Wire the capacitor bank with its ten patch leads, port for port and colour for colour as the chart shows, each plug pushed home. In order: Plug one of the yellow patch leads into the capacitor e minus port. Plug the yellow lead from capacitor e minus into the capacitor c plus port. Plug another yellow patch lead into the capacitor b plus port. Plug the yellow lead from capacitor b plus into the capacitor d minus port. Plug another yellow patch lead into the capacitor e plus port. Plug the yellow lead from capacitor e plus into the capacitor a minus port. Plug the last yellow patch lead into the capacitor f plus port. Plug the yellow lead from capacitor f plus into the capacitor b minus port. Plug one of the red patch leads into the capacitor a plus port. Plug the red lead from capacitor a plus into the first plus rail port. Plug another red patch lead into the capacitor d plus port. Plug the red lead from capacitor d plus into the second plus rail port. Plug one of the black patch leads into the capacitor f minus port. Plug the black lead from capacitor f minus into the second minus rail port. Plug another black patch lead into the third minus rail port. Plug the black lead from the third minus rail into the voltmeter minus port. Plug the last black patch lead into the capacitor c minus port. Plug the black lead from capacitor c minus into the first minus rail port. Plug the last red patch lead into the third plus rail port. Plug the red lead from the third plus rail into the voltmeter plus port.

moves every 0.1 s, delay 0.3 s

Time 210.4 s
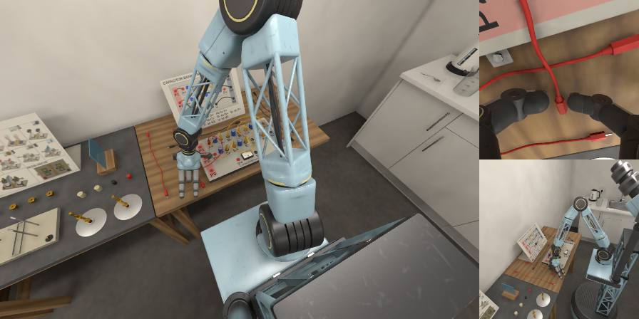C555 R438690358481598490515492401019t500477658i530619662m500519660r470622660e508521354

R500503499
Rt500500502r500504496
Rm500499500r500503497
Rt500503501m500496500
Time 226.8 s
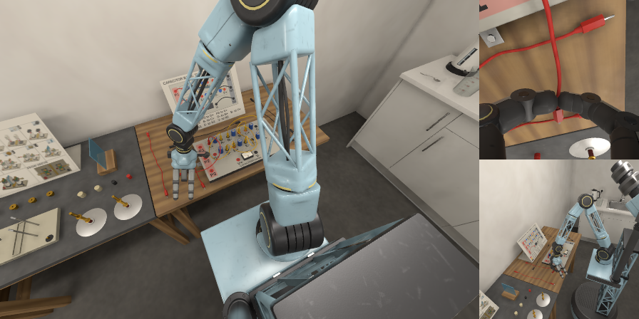C555 R437677353481598491511493401000t500486658i530626655m500508661r470626655e513513344

R503480524502497481500
R504473532504496477500
R504468537505494475500
R506464544505492472500
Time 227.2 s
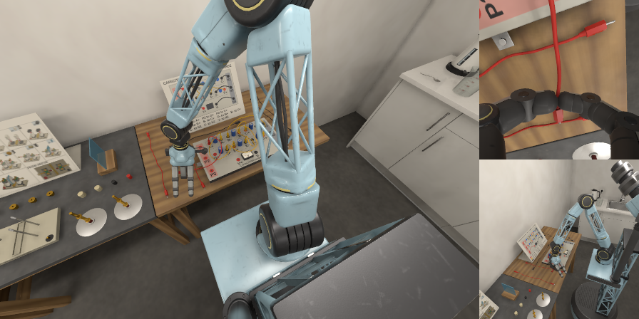C555 R438673357495600492512492401000t500486658i530626655m500508661r470626655e508512341

R507462551507490470500
R507464555509488469500
R507468555511487469500
R506480553513487469500
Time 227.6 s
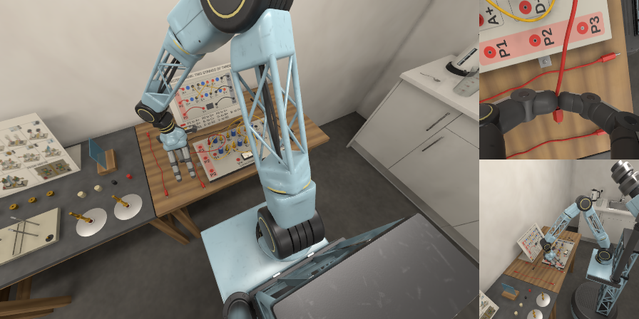C555 R441659374530595499519493402000t500486658i530626655m500508661r470626655e498516342

R504493547514488471500
R503510537515489474500
R502525527515491478500
R501536516513493482500
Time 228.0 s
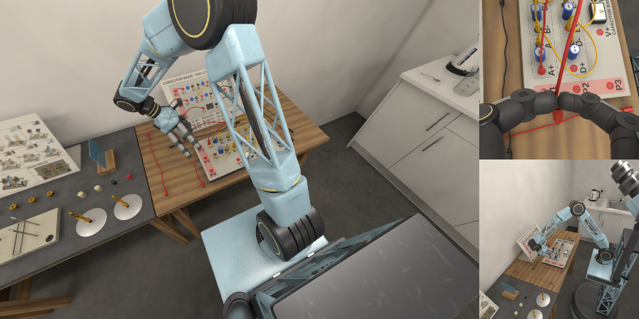C555 R445648397564574519534495406000t500486658i530626655m500507661r470626655e482526347

R499542508511496486500
R499537503509498490500
R499527500506498494500
R500515499
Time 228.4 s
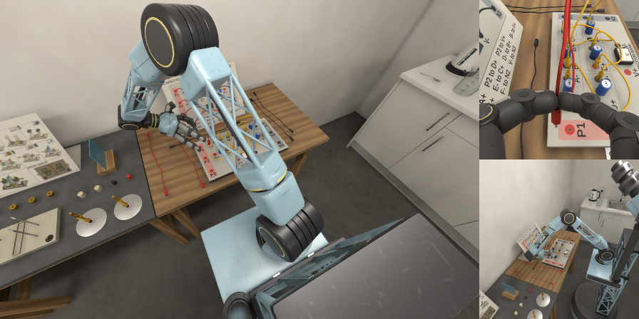C555 R446656407578551536542500409000t500486658i530626655m500507661r470626655e468538351

R501506499501499499500
hold
hold
hold
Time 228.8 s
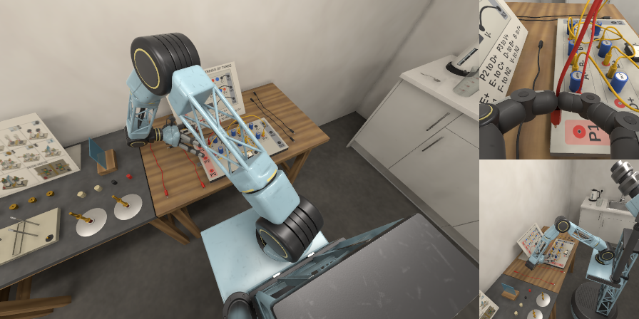C555 R446667407582539542544503410000t500486658i530626655m500507661r470626655e458549353

R503499493
R505499486499500499500
R507500481e502496498
R507502481499500498500
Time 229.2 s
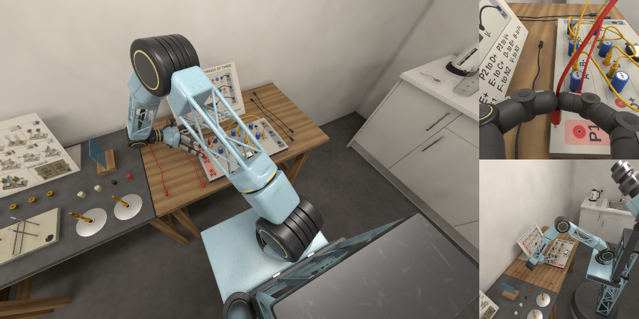C555 R446667407582539542545503411000t500486658i530626655m500507661r470626655e457550353

R507506488
R505508495
R502507500499501500500
hold
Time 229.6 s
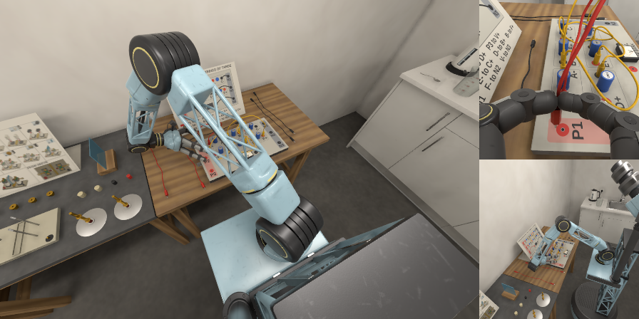C556 R449668400582538542545501411000t500486658i530626655m500507661r470626655e457548352

R500500500
hold
hold
R501503501
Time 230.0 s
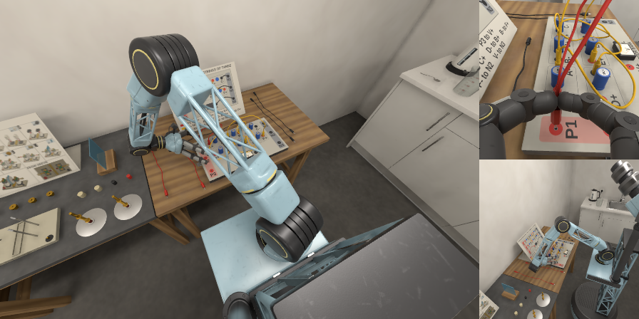C555 R450670399583538541544501410000t500486658i530626655m500507661r470626655e457549353

R502506501
R503507502
R503507501
R502507501
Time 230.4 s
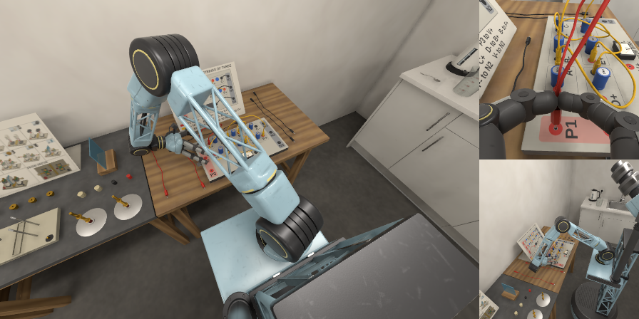C555 R450671400583538541544501410000t500486658i530626655m500507661r470626655e457550353

R501506501
R498504499498500502500
R495503497495500504500
R494502497494500504500
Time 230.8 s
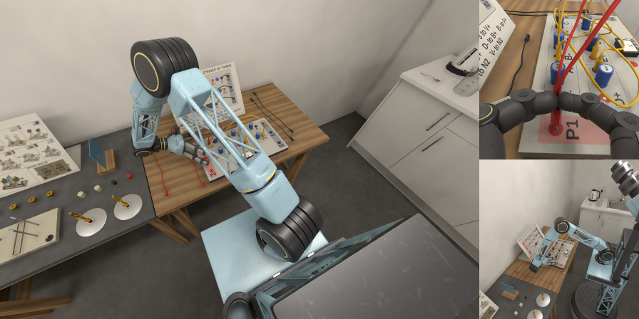C555 R451674400583538541544501410000t500486658i530626655m500507661r470626655e456551354

R494502498493500504500
R495503498493500505500
R495505497494500505500
R495509497496500503500
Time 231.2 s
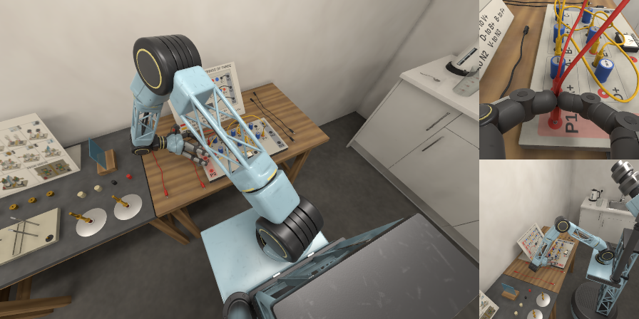C555 R449674400581544539544497410000t500485659i530626655m500508661r470626655e458550355

R496511497
R500510499
R504508501
R502505502
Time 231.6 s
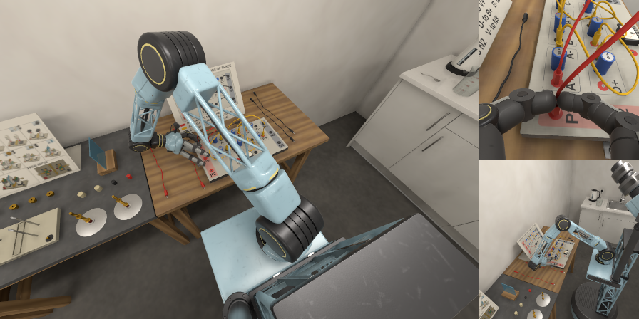C555 R447676399579550536544494411000t500485658i530626655m500508661r470626655e461549356

R500505501
R501505499
R502505497
R502505498
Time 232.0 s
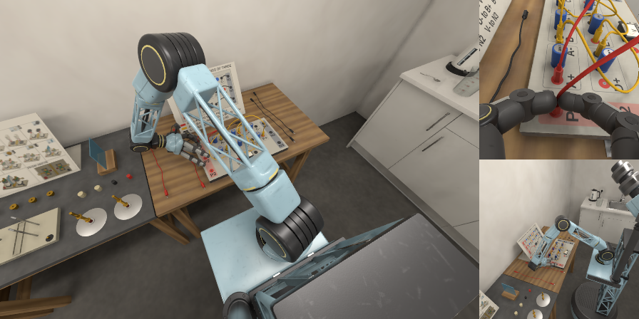C555 R447677399579550536544494411000t500485658i530626655m500509661r470626655e460549356

R501505500
hold
hold
R501503501t500501500i500499501m500503499r500498501
R501500501t500498500m500508499
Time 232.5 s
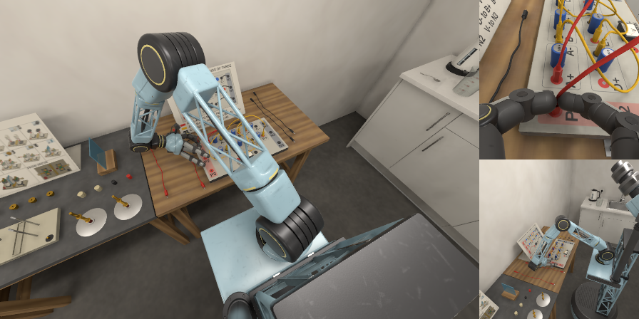C555 R447677399579551536544494411000t500485658i530626655m500509661r470626655e460549356

R501498501t500493501m500513499r500499501
R501497501t500491501i500499501m500513499
R500496500t500494500m500505500
R498495499t500498500m500500501
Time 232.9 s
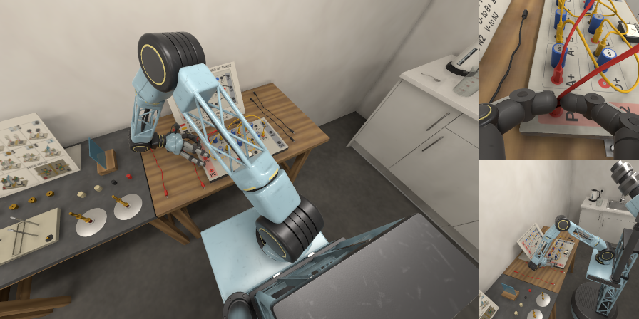C555 R448676399579551535544493411009t500483658i530625656m500515660r470624657e461549356

R492491496
R486487493
R482481491499500501500m500499500
R482474491498501503500
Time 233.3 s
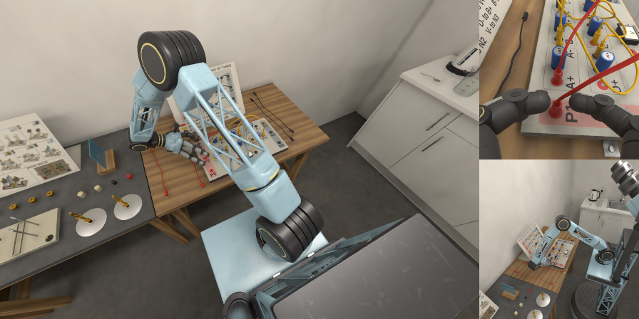C555 R446674398579551535544493411019t500478658i530625657m500520660r470625657e461548355

R488463493496504508500
R495454496494507513500e537463493
R496445500493511518500e548459494
R491444503492514522500
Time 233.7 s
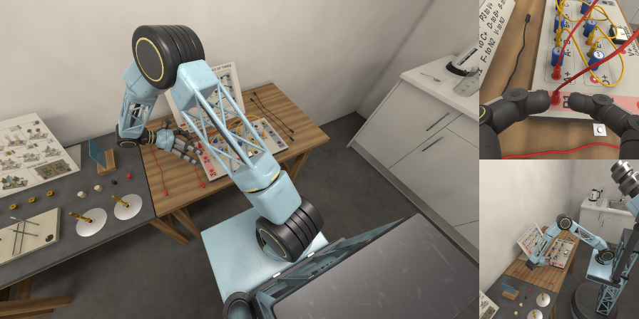C555 R440666395577554534544493410018t500478658i530625657m500520660r470625657e461544352

R481453506492518523500
R473466509493522523500
R464483514495526523500
R458497516497529522500
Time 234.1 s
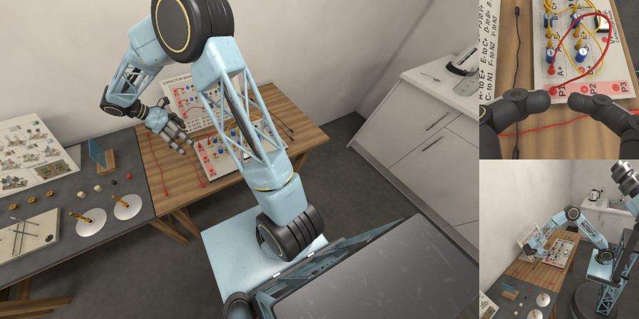C555 R436644395564575516531494405018t500478658i530625657m500520660r470625657e479529349

R453511519499530521500
R449522521501530520500
R447530523503531518500
R446534523505531517500
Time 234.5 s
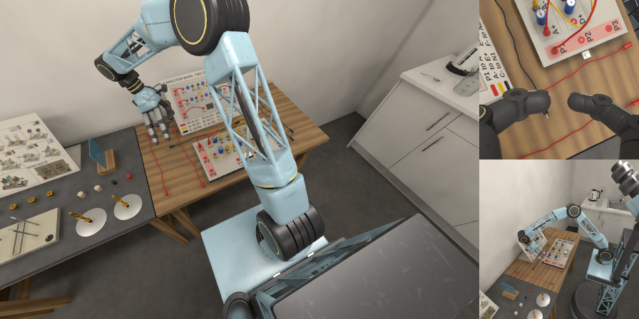C555 R417640400535593490490493401018t500478658i530625657m500520660r470625657e485529355

R446538524507531515500
R448539525508531514500
R449539525510530514500
R452538526511529513500
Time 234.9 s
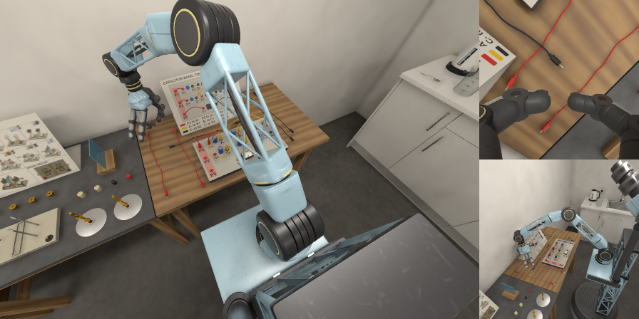C555 R397651409511599487454493411018t500478658i530625657m500520660r470625657e481537360

R458531522512525511500
R466524520511521509500
R477515514509515507500
R486510510507510505500
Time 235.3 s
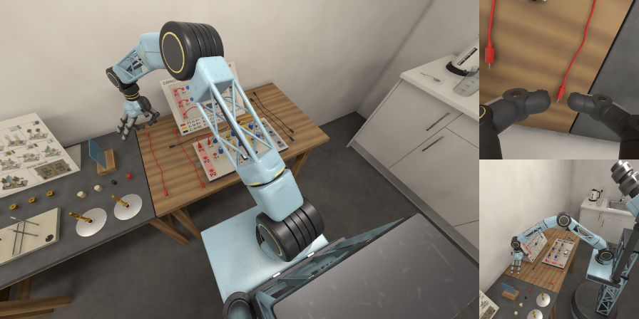C555 R376667419492600499422493437018t500478658i530625657m500520660r470625657e471547363

R494505506504505503500
hold
hold
R500500500
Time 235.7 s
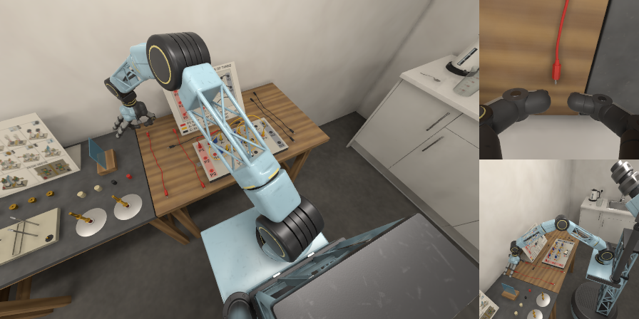C555 R367673425485598512412492453018t500478658i530625657m500520660r470625657e463551360

R500501499
R501506497
R504513494
R505523490
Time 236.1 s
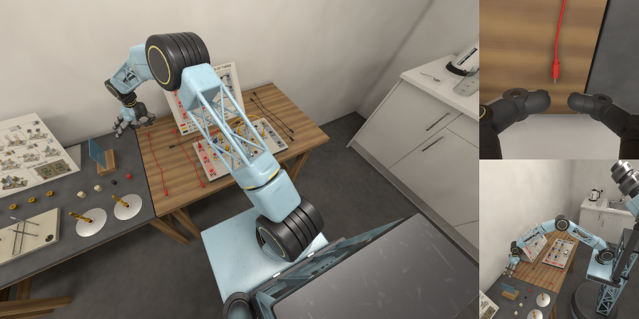C555 R367673425485598513412492453018t500478658i530625657m500520660r470625657e463551359

R506530488501501500500
R505531491
R502527495
R501520499
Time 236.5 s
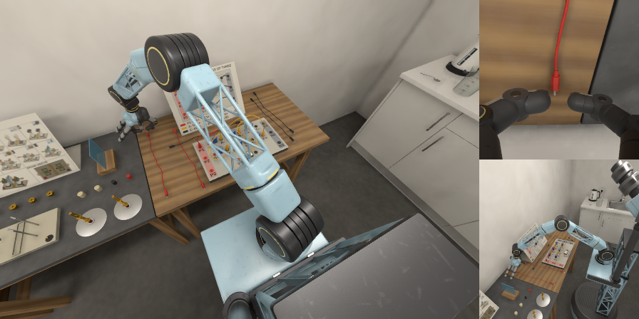C555 R369682422485598513412493454018t500478658i530625657m500520660r470625657e462552359

R501513500
R500505500
hold
hold
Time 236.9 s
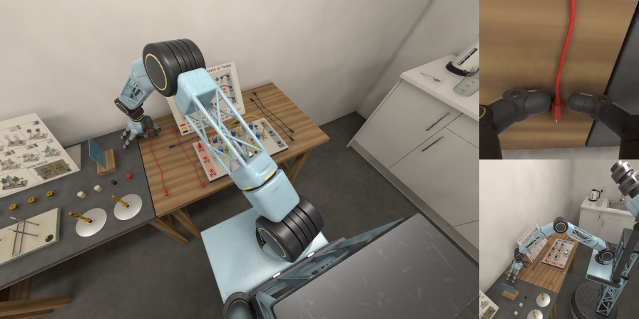C556 R369690420485598514412493454018t500478658i530625657m500520660r470625657e460555360

hold
Rt500503500m500496500
Rt500505500m500495500
Rm500495500
Rt500504500m500495500
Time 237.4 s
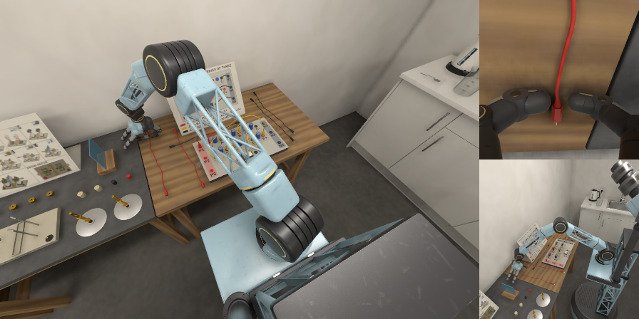C555 R369691421485598514412493454018t500478658i530625657m500520660r470625657e459555360

Rt500504500m500495500
Rt500504500m500495500
Rt500504500m500495500
Rt500504500m500495500
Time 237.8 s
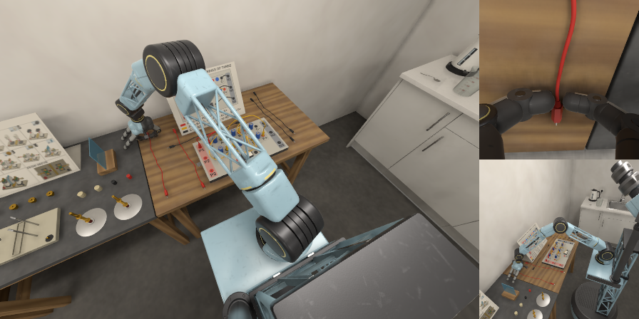C555 R369691421485598514412493454007t500483658i530625657m500513660r470625657e459555360

R501497500t500505500
R501490500t500505499m500499499
R501480499t500503498m500495497
R501470498t500507494i500496504m500486491r500495504
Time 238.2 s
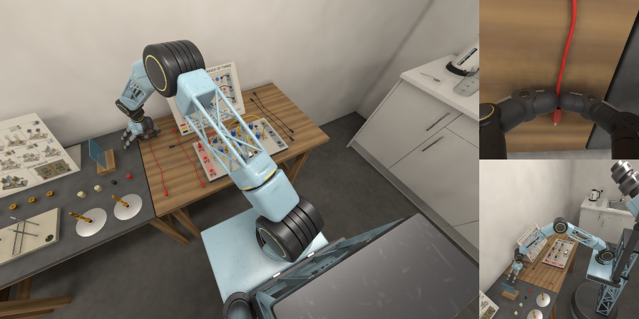C555 R369691421485598514412493454000t500487659i530625657m500508661r470625657e459555360

R501468497t500512491i500493506m500478486r500493506
R502474497t500514490i500493506m500476483r500493506
R501484498499500500500i500492506m500476483r500492506
R500493500t500515490i500492506m500476483r500492506
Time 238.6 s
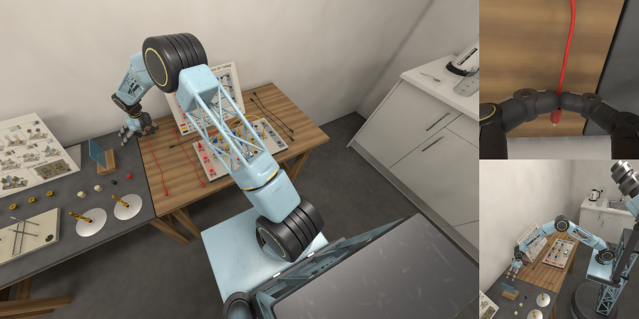C555 R370682420485598514412493454000t500488659i530623659m500508661r470622659e461551358

Rt500515489i500492506r500492506
Ri500492505m500475482r500492505
Rt500516489i500492505r500492505
Ri500511491r500512491
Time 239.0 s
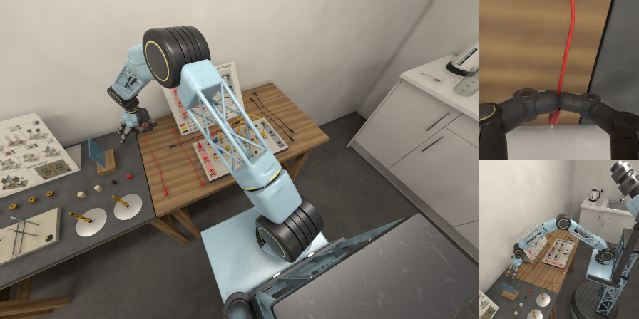C555 R370676419485598513412492454000t500488659i530612667m500508661r470612667e464547357

Ri500514490r500514490
Ri500514490r500513490
Ri500510491r500509492
Rr500507494
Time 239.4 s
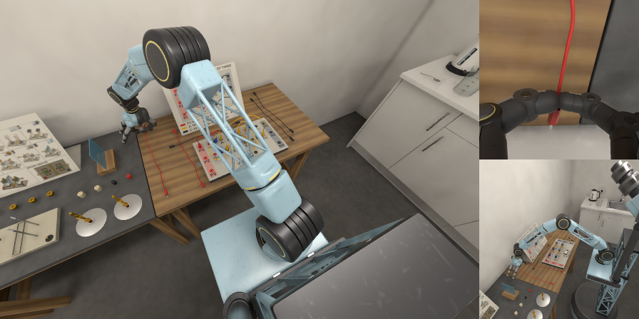C555 R370676419485598513412492454000t500489659i530616664m500508661r470617664e464547357

Ri500504496
Ri500505495
hold
hold
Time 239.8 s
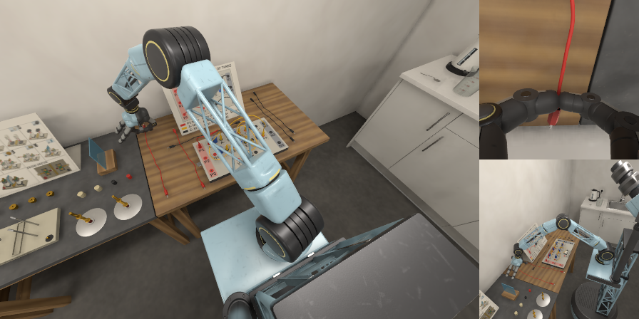C555 R370676419485598513412492454000t500489659i530622659m500508661r470626656e464547357

hold
R507497497497498499500
R515493493494495497500
R528488489490492493500
R537484484485488490500
R548479480481485487500
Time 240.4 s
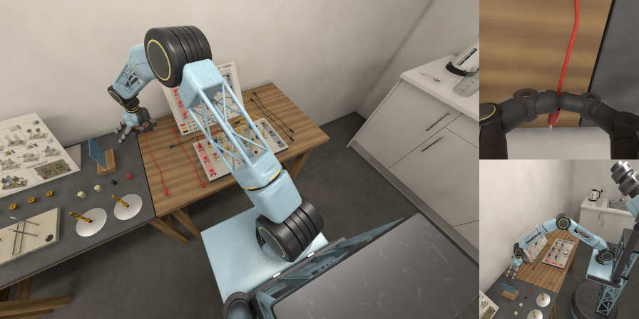C555 R372675419485598510412492452000t500489659i530623659m500508661r470626655e465547358

R556473479479483484500
R559468478479481482500
R560466479481480481500
R560465482483481481500
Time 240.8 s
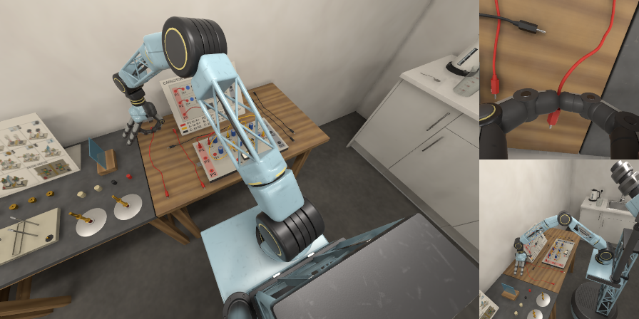C556 R389668411500599489421493439000t500489659i530623659m500508661r470626655e473545362

R560463483484481480500
R560463484485480479500
R561463486487479478500
R562464487489479478500
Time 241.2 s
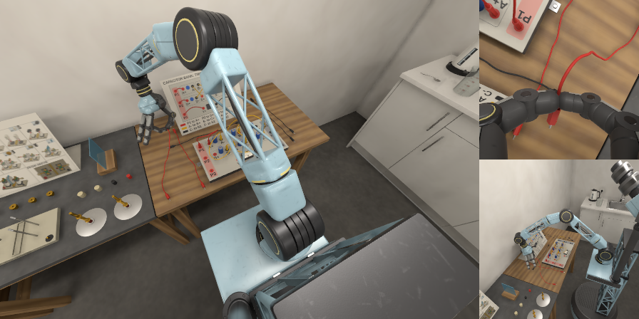C555 R417651401533589468442493419000t500489659i530623659m500508661r470626655e481541364

R563468488491478477500
R560478491492479477500
R555490493494480478500
R545509496495483481500
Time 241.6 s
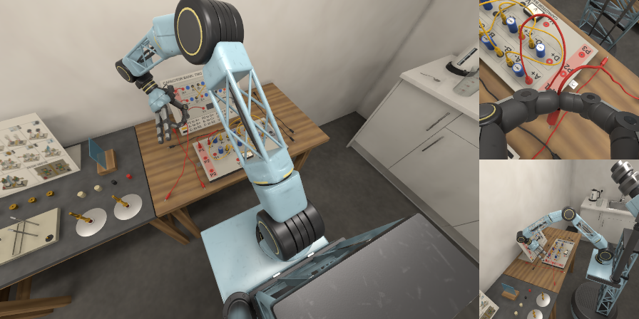C555 R444637396566570471467492406000t500489659i530623659m500508661r470626655e484535359

R535526498496486484500
R524545500497490486500
R515557500498493488500
R507558499498496491500
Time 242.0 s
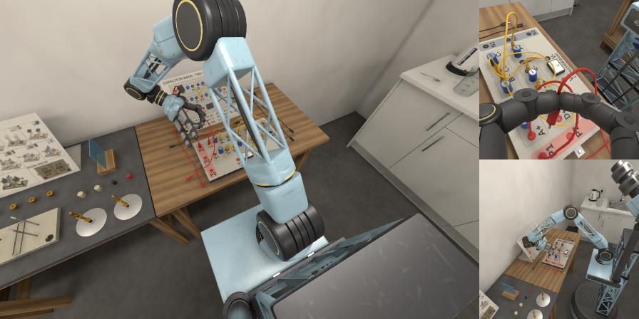C555 R463638394586549485488490401000t500489659i530623659m500508661r470626655e483534358

R502550499499498495500
R501536500499499497500
R501524500
R500512500
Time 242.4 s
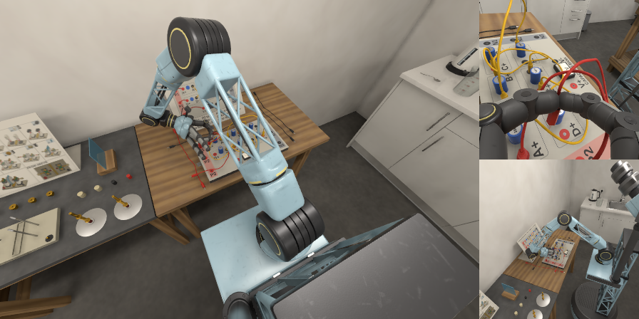C555 R468658394592537489493489401000t500489659i530623659m500508661r470626655e476546365

R500504500
hold
hold
hold
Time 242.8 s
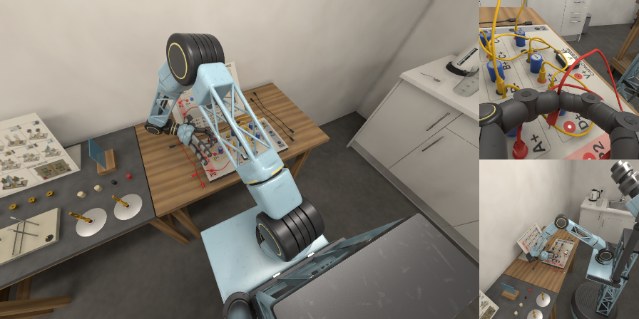C555 R468667394593534490494488401000t500489659i530623659m500508661r470626655e471555369

R501499493499499500500
R502499486
R503500481498500500500
R505502481
R505507488498500500500
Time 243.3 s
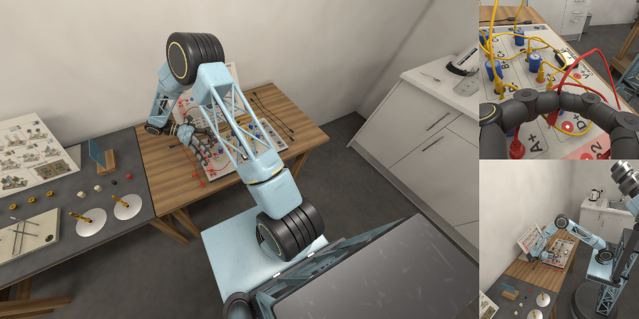C556 R468667392593535490494488401000t500489659i530623659m500508661r470626655e471554368

R504509494
hold
R502502500500501500500
hold
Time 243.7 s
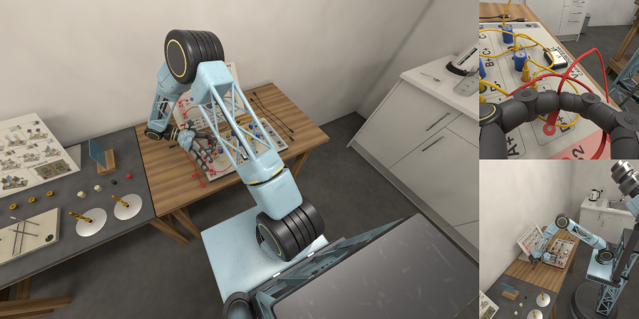C555 R470668386593535490495485401000t500489659i530623659m500508661r470626655e471552367

hold
hold
hold
R501502500
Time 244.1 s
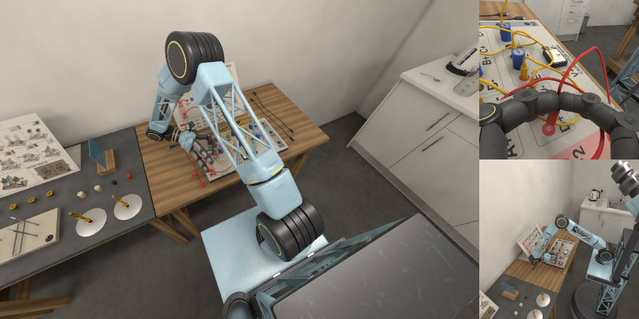C555 R470670386593534489494485401000t500489659i530623659m500508661r470626655e471553368

R502505500
R503507500
R503508499
R503508499
R501507499
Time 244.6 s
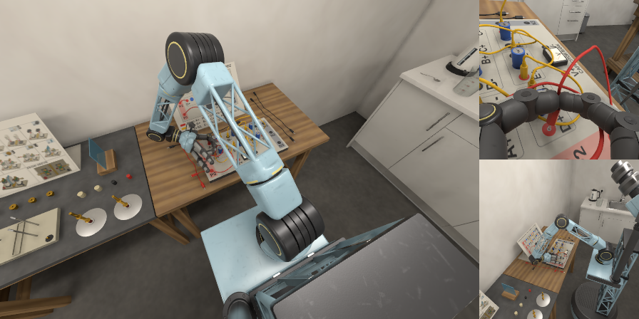C555 R471671386593535489494485401000t500489659i530623659m500508661r470626655e471554368

R498505501500500503500
R495503502500501506500
R494503502500501508500
R493504502500501508500i500505495
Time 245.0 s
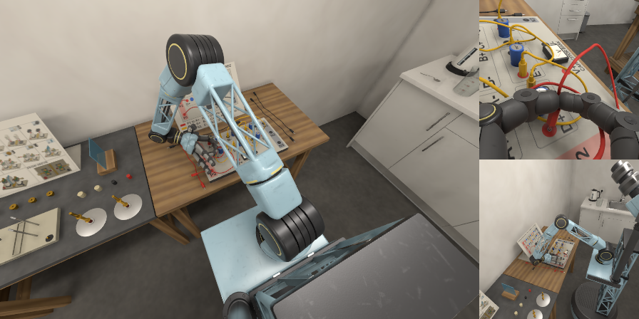C555 R472673386593535489494486401000t500489659i530623659m500508661r470626655e471555369

R493506502500500508500
R493508502499500507500
R493511501499500505500i500505495
R495514500
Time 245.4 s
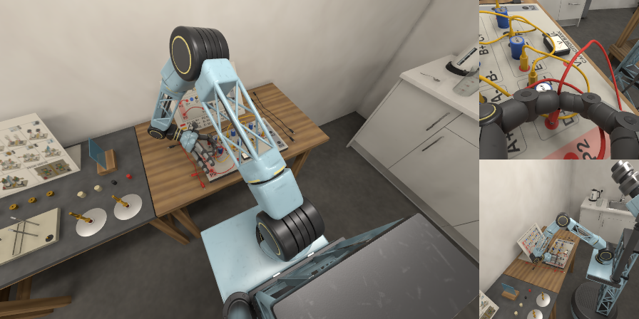C555 R470674386589545488493487401000t500489659i530623658m500508661r470626655e474551369

R498512500
R502510500
R502510502i500503497
R500510502
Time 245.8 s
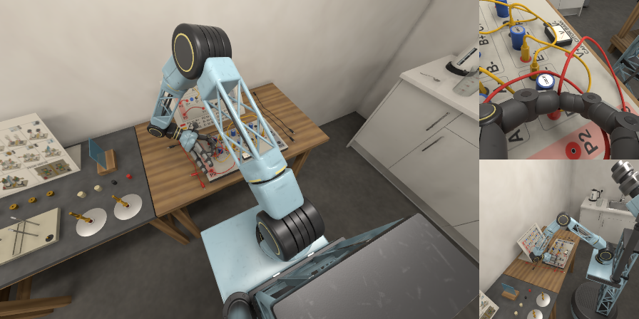C555 R468675387586550488493487401000t500489658i530625656m500508660r470626655e476550369

R500510499
R500509497i500502498
hold
R500510500
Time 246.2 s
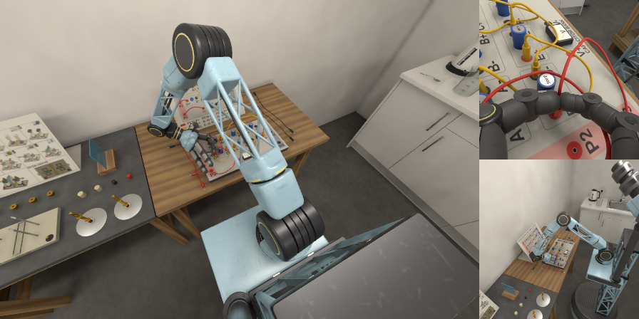C555 R468676387585550488494487401000t500489658i530626656m500509660r470626655e476550369

hold
hold
hold
hold
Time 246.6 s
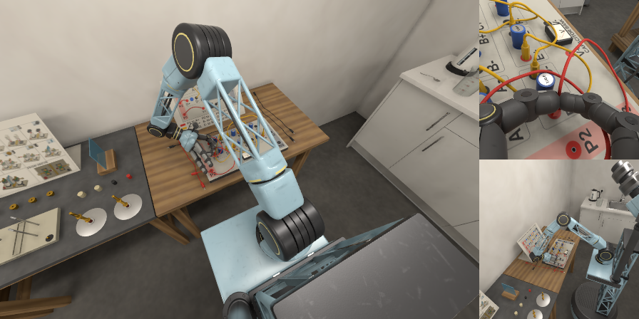C555 R468676387585550488494487401000t500489658i530626656m500509660r470626655e476550369

R503507500
R505505500
R506506499
R506508499
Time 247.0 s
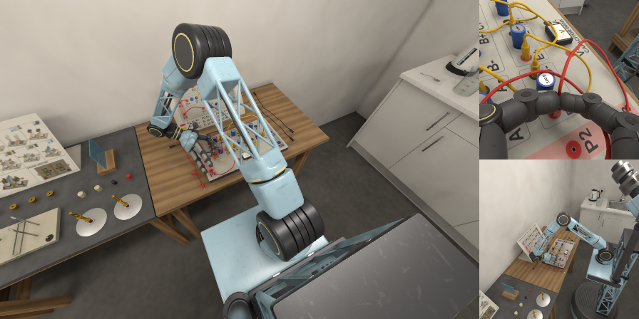C555 R468676387585551488494487401000t500489658i530626656m500509660r470626655e476550369

R505509500
R503510500
hold
hold
